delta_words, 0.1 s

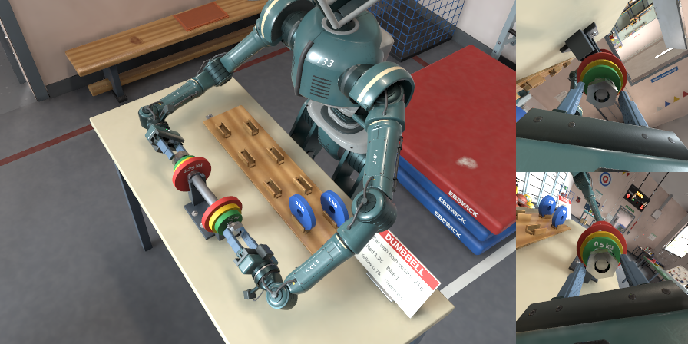R -232 1090 980, 55 0 -83, -58 -71 -39, 63. L -52 1091 708, -54 0 84, -59 -72 -38, 63. Base. Camera 1199, 0 76 65, 100 0 0

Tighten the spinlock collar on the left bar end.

R near 1 L right 0 B500500500
